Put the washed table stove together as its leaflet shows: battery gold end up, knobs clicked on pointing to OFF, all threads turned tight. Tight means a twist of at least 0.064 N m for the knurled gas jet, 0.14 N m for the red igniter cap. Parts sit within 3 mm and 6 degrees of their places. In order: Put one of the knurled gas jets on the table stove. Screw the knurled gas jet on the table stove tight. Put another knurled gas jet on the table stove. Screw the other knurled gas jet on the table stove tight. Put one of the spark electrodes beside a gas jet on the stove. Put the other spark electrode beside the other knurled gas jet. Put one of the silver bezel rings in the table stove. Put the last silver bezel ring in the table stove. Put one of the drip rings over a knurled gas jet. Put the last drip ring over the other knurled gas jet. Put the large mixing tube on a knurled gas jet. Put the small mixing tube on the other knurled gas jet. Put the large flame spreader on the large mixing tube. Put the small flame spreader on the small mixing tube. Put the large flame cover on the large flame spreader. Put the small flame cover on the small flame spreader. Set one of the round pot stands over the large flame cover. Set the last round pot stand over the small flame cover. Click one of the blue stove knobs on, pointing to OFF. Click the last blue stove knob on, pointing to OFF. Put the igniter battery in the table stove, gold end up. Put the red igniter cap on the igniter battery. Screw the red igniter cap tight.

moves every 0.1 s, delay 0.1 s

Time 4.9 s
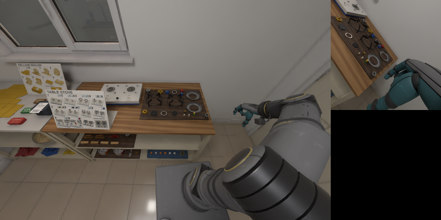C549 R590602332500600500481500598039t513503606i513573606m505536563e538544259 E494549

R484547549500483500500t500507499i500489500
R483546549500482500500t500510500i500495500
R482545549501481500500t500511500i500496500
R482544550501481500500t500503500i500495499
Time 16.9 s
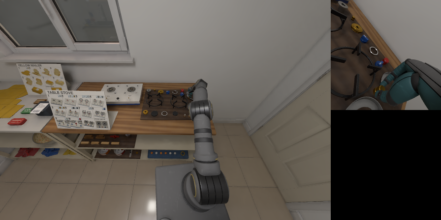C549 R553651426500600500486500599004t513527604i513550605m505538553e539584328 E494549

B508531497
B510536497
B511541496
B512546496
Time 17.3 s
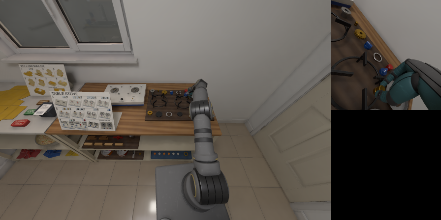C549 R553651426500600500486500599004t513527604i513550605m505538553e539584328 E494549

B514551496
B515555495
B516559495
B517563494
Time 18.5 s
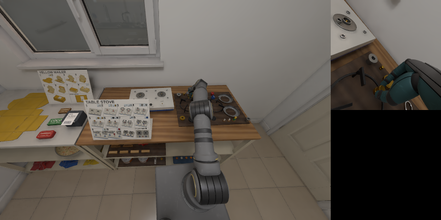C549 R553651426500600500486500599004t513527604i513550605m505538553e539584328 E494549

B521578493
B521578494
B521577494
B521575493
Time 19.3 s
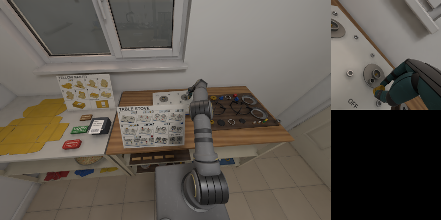C549 R553651426500600500486500599004t514528604i513550605m505538553e540584327 E494549

B517562494
B515558495
B514554495
B514550496
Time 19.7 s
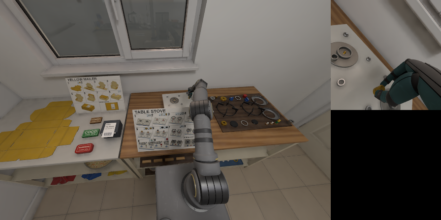C549 R553651426500600500486500599004t514528604i513550605m505538553e540584327 E494549

B513546496
B511541497
B509535497
B508529497
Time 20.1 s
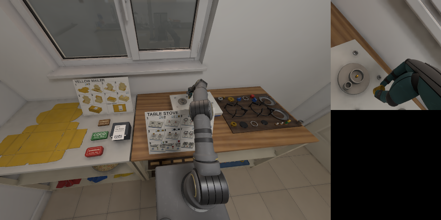C549 R553651426500600500486500599004t514528604i513550605m505538553e540584327 E494549

B507524497
B505518498
B503512499
B502507500
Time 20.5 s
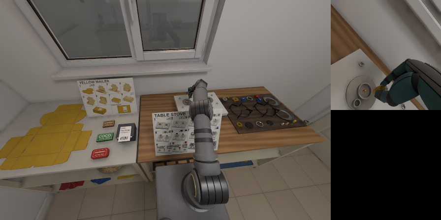C549 R553651426500600500486500599004t514528604i513550605m505538553e540584327 E494549

Rt500510497i502489496
hold
hold
hold
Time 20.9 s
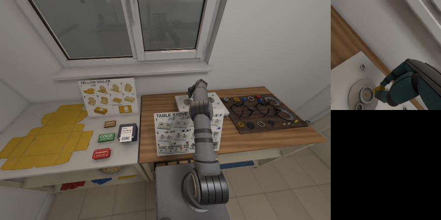C549 R553651426500600500486500599004t513528604i514550605m505538553e540584327 E494549

hold
R500508502
R500517505
R500523505
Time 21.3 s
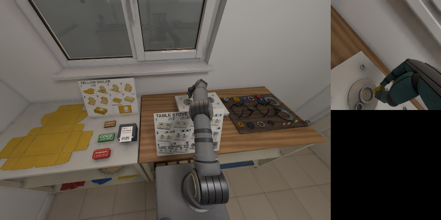C549 R553652426500600500486500599004t513527604i514550605m505538553e540584328 E494549

R500521503
R500514501
hold
hold
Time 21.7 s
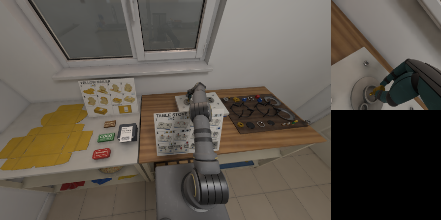C549 R553658427500600500486500599004t513527604i514550605m505538553e541589329 E494549

hold
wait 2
R500501499
R501502499
R501503499
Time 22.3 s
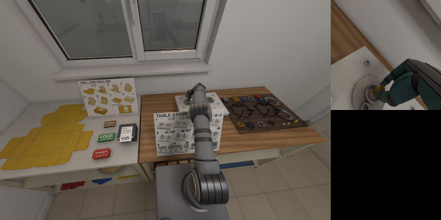C549 R553660427500600500486500599004t513527604i514550605m505538553e541589329 E494549

R501504500
R500504500
R500504500
R500504500
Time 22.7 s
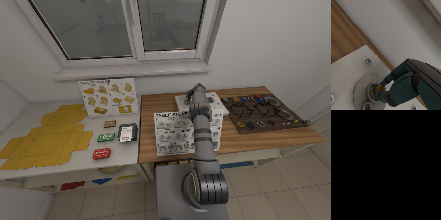C549 R553661427500600500485500599004t513527604i514550605m505538553e541590330 E494549

R501504500
R501504500
R501503500
Rt502511497
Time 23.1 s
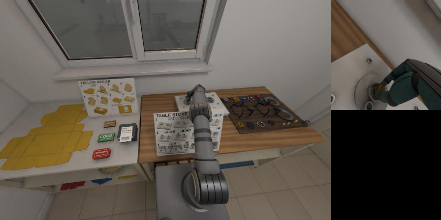C549 R553663427500600500485500599004t513527604i514549605m505538553e541591330 E494549

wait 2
Rt500505498i501495498m500500501
Rt500496500i500504500m500500502
Rt498495500i501505500
Rt495497500i505503500m500500502
Rt491501500i509499500m500500502
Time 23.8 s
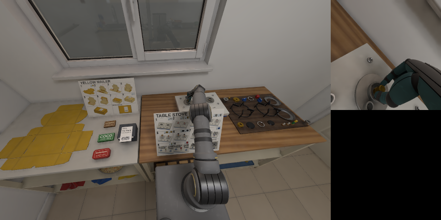C549 R553663427500600500486500599008t513524604i514552605m505538554e541591330 E494549

Rt490505500i510496500
Rt493506500i507494500m500500502
Rt499508500i500493499
Rt506510499i495489498
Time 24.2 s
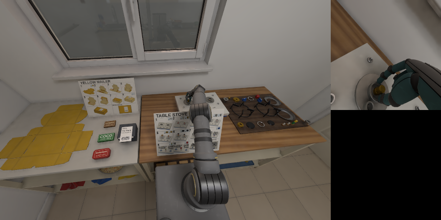C549 R553663427500600500486500599005t503527604i525550605m505538556e541591330 E494549

Rt509512498i493488496
Rt510507499i495492498m500500501
Rt510507499i496493497
Rt510507498
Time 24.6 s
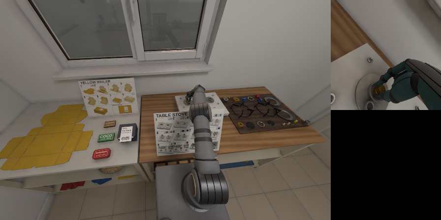C549 R553663427500600500486500599000t504531604i521545605m505538557e541591330 E494549

Rt510509497i497492496
Rt510510496
Ri497490495
Rt509512496i497490496
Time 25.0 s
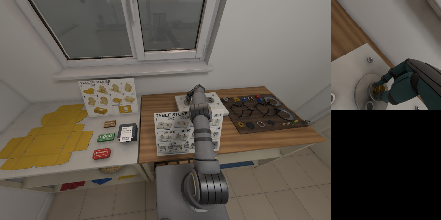C549 R553663427500600500486500599002t508528605i519547606m505538558e541591330 E494549

hold
Rt508513496
Rt504499500i497502500
Rt503496499i497504499
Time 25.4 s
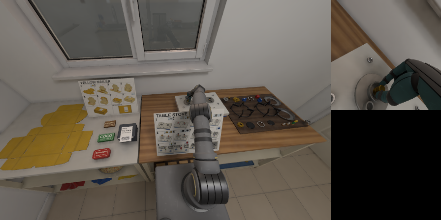C549 R553663427500600500485500599004t511527605i515549606m505538558e541591330 E494549

Rt502496499i498505499
Rt498497500i503503500
Rt492500500i507501500
Rt489504500i511497500
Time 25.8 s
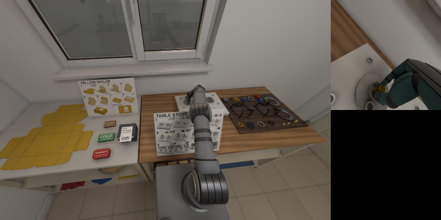C549 R553663427500600500485500599009t514524604i513553605m505538558e541591330 E494549

Rt490506500i510495500
Rt496507500i504493500
Rt503509499i497490498
Rt509512498i493487496
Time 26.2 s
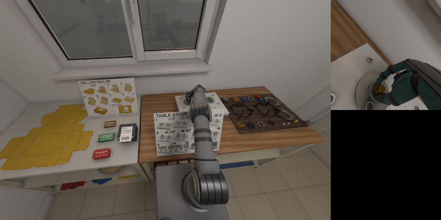C549 R553663427500600500486500599005t503527604i525550605m505538558e541591330 E494549

Rt511508499i494491497
hold
Rt510508498
Rt510509497i497492496
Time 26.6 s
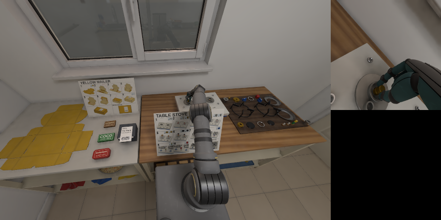C549 R553663427500600500486500599000t505530605i520546605m505538558e541591330 E494549

Ri497491496
Rt510510496
Rt510511496i497490496
Rt509512496
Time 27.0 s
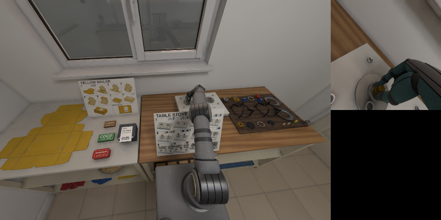C549 R553663427500600500485500599002t508528605i518547605m505538558e541591330 E494549

Rt508513496
Rt503500500i497501500
Rt503498500i498503500
Rt502496499i498505499
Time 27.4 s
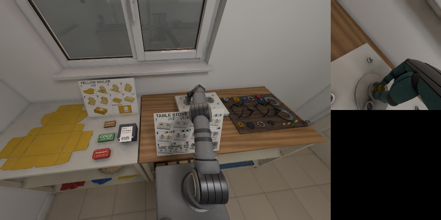C549 R553663428500600500486500599005t512526605i515549606m505538558e541591330 E494549

Rt500497499i501504499
Rt494499500i505502500
Rt490502500i510498500
Rt488505500i510495500
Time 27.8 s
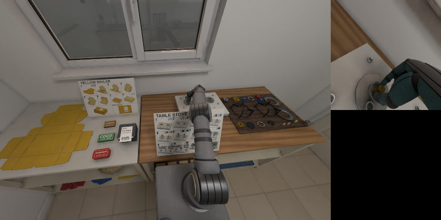C549 R553663427500600500486500599010t514523604i514553605m505538558e541591330 E494549

Rt493506500i506494500
Rt501509500i500492499
Rt507511499i495489497
Rt510512498i494488496
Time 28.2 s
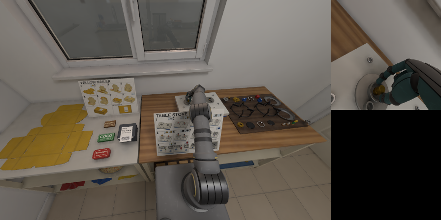C549 R553663427500600500486500599001t502529604i524548605m505538558e541591330 E494549

Rt510507498i495492497
Rt510507498
R500500500t510508498
Rt510509497i497492496
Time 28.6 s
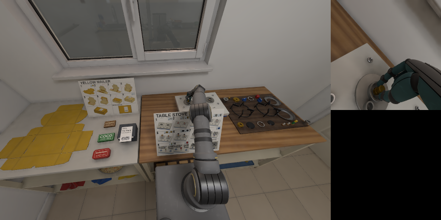C549 R553663427500600500486500599000t505529605i520546605m505538558e541591330 E494549

Rt510511497
Rt510511496i497491496
Ri497490496
Rt509512496
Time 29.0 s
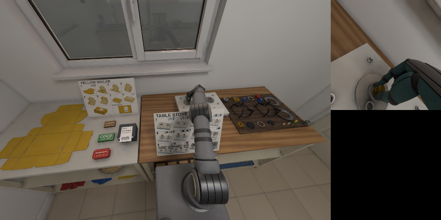C549 R553663427500600500486500599002t508528605i518548605m505538558e541591330 E494549

hold
Rt504499500i498502500
Rt503496500i499505500
Rt501496500
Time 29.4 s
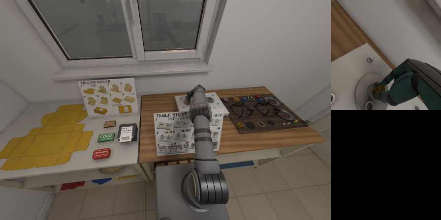C549 R553663427500600500485500599005t512526605i514549606m505538558e541591330 E494549

Rt496498499i503503499
Rt491501500i508500500
Rt489504500i511496500
Rt492506500i509494500
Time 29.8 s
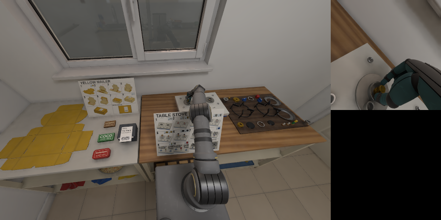C549 R553663427500600500486500599010t510523604i516553605m505538558e541591330 E494549

Rt498507499i503493499
Rt505510499i496490498
Rt509512498i493488496
Rt510508499i495491497
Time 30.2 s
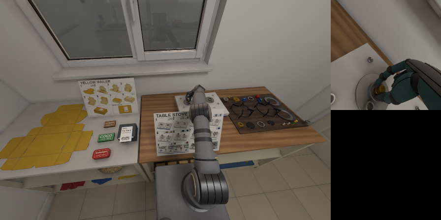C549 R553663427500600500486500599001t503529604i524547605m505538558e541591330 E494549

Ri496493497
Rt510508498
Rt510509497i496492496
hold
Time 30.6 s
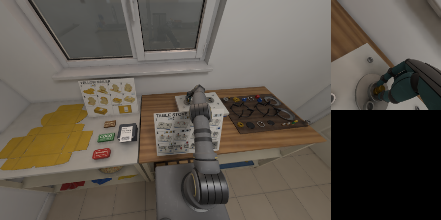C549 R553663427500600500485500599000t506529605i520546605m505538558e541591330 E494549

Rt509511496i496491496
Rt509512496
hold
hold
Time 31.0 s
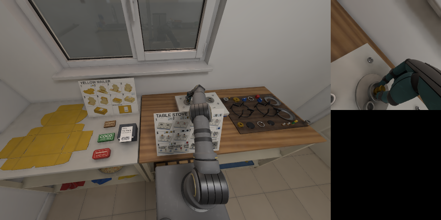C549 R553663427500600500485500599004t510527605i516548605m505538558e541591330 E494549

Rt503500499i498501500
Rt502497499i498504500
Rt502496500i499505500
Rt498497500i502503500
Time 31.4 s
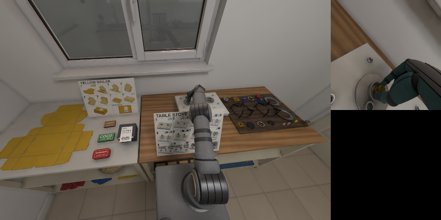C549 R553663427500600500486500599006t513526605i514550606m505538558e541591330 E494549

Rt493499500i507501500
Rt489503500i510497500
Rt489505500i510495500
Rt495507499i505494499
